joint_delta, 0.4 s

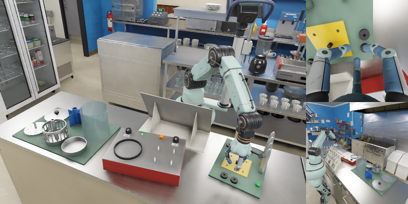R joints -36 39 85 -3 53 86, 460 339 92, 0 0 -100, 68 -73 0, 33, tips 0 -25 147, 21 13 146, -21 12 147. Torso joints 318. Base. Camera 1302 254 852, -80 -33 -50, -40 91 3

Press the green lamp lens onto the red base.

R437613314501571558501t500499499i501500500m500500500 B500500500
